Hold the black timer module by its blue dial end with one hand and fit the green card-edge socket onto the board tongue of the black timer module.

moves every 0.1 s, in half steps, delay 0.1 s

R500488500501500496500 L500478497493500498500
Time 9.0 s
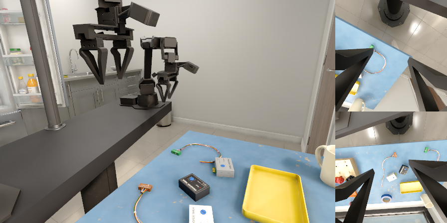C517 R470514358498600499533501594066 L500545433499600502534498594066

R518512502500506492500 L504484490496492504500
R545550506495516486500 L512494478500478511500
R571586509490526479500 L517508469501464518500
R583608514488532476500 L525518465501458521500
R589612517486532472500 L526522466498456524500
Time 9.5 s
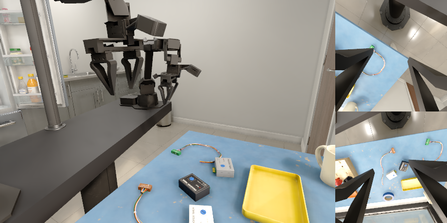C517 R477522358505600496542501591066 L500547431493600504523498597066

R590612518485532473500 L522522465495456524500
R594610520483530471500 L519522462495456524500
R597604523485530470500 L516522459493456524497
R599602521485530470500 L516522459491456523500
R599604518483530471500 L516524459490456524497
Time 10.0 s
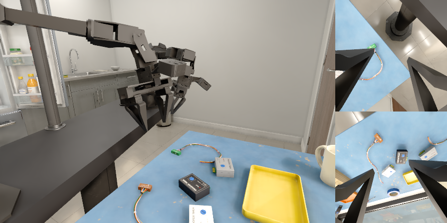C517 R495546362520597483563501578066 L503555425475597500493498600063

R597606514481530474500 L518526461488456522500
R592604511481530474500 L519532462490456524497
R575596505481528477500 L517532463488456522500
R552584499483524480500 L516534465488456525497
R534558498489516483500 L516532465487454524500
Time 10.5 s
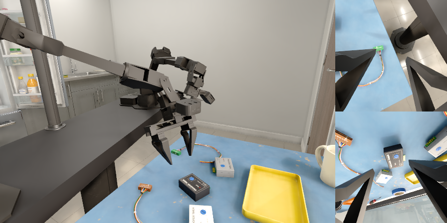C517 R510570363526590465579501561066 L506564418462592487464499593055

R523526500493508487500 L516532465486454522497
L515526463483454520500
L512514463477454517500
L506510466474456517500
L505504470473456515500
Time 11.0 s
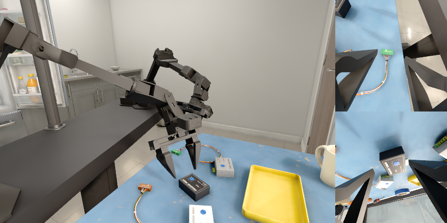C517 R512577361527587459582501557066 L508575412456584467438499578051

L507486476476464510500
L509472483482476504500
hold
hold
hold
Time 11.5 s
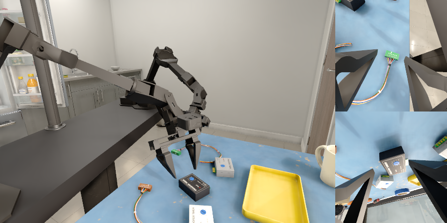C517 R512577361527587459582501557066 L507580410458578453424499566051

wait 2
R523496497496496493500 L502482487493506490500
R533508488493494493500 L493508484497512483500
R530520485492494494500 L485526487499512484500
R523522486494498497500 L473536490
R516518490 L477528491497506494500
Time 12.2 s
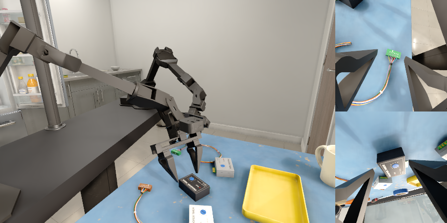C517 R513581360529585457581503559066 L507583410461580455427502568051

R514512497 L486522494
hold
R513492502 L497498494
R513486502
R513484502502500493492 L497488494497500500492
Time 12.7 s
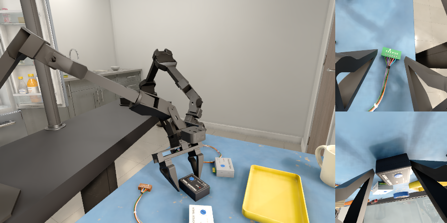C517 R514586359528585455581505559066 L505589409461581456428503570051

hold
hold
hold
R508486500501500496460 L497488494497500500460
R508486500501500496460 L497488494497500500460
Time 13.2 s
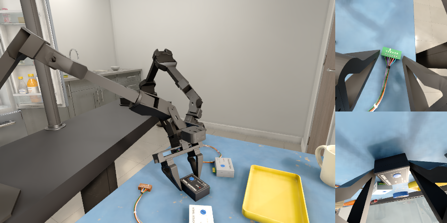C517 R514586359529585455581504559058 L505590409461581456428503570043

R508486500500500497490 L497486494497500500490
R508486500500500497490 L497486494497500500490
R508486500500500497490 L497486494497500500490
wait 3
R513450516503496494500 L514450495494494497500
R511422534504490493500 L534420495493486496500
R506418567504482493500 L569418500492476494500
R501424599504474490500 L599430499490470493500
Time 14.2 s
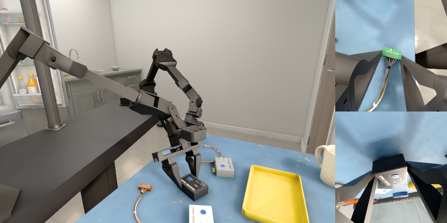C517 R514584360528585455579506560049 L506588410462582456426502567034

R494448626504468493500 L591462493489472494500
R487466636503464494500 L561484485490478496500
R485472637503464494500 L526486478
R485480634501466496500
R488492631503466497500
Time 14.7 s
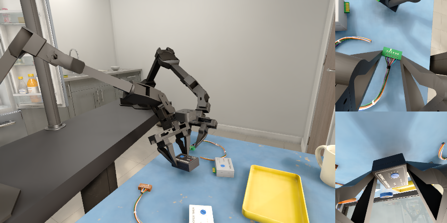C517 R510580382537585462565505576049 L518586410471581449417505556034

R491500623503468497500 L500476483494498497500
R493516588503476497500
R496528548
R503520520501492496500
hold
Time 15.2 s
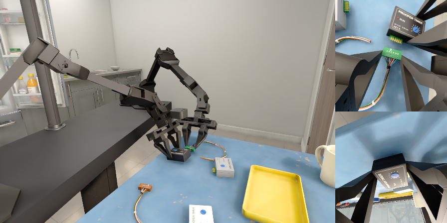C517 R506585399542585469551506586049 L517587410472581449417506555034

R503506500
hold
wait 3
R508498500506500509500 L510474487493498498500
R517492500513500516500 L517474492
R518490502517502523500 L518478496
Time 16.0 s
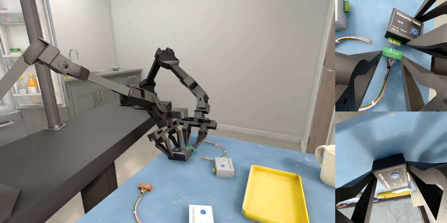C517 R507585400543585470550505586049 L517587410472581449417506555034

R516490502518502524510 L520482500494498500500
R513488502514502517509 L517484500
R511484503510502507500
L507486499497498500500
hold
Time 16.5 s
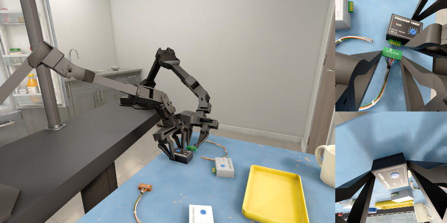C517 R508587399529593477550506587058 L519587410472580448416506554034

hold
hold
R507468510500498486500
R504458513495496474500
R501456513492494466500
R498452516491492465460
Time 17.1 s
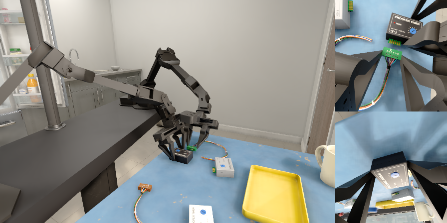C517 R509587399532592476551505586058 L519587410472580448416506554034

R503452514495492472460
R505454511497494480490
R508456509502498487490
R510458507504500490490
hold
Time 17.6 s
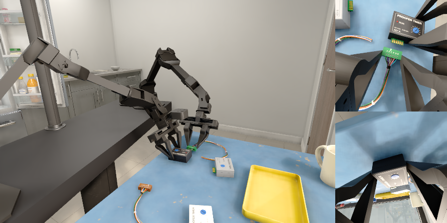C517 R507586400544585471548505588049 L519587410472580448416506554034

hold
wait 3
R508458509504500493511 L500472492494496500500
R508458509504498493500 L493464487492494500500
R508456509503492489500 L490462487492490500500
R507456510502488487500 L487460484492490500500
